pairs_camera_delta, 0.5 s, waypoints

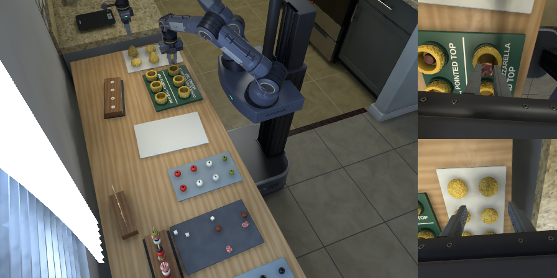R -428 -577 1776, 0 63 78, -35 -73 59, 67. L -185 -398 1729, 0 62 78, 95 -24 19, 18. Base. Camera 1191, 0 -63 -78

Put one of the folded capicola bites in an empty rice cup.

R: position x=+0 y=+0 z=+0 | L: position x=+1 y=+2 z=-1 grip=-1 | base forward=+0 left=+0 turn_left=+0.0
